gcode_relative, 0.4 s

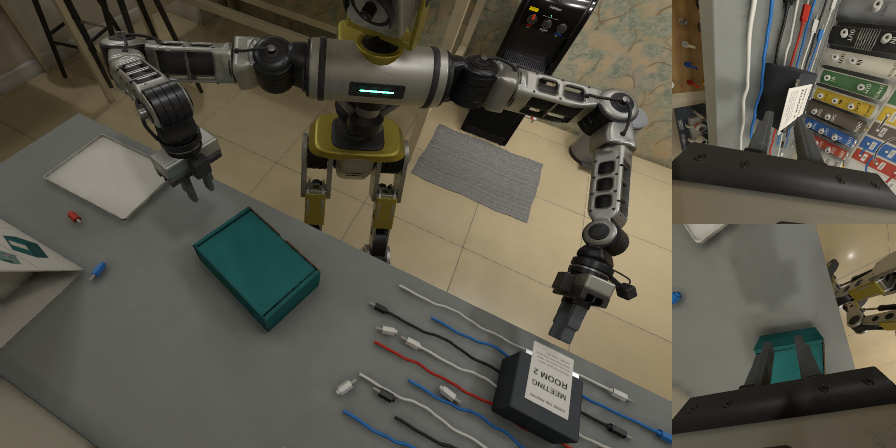R 301 -353 1010, 0 0 -100, -77 63 0, 30. L 550 374 943, 77 -39 -50, 45 -23 87, 30. Base. Camera 750 -111 1579, -56 6 -83, -1 100 8

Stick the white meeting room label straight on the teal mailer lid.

T2 G91 G1 X26.1 Y-13.5 Z-7.2
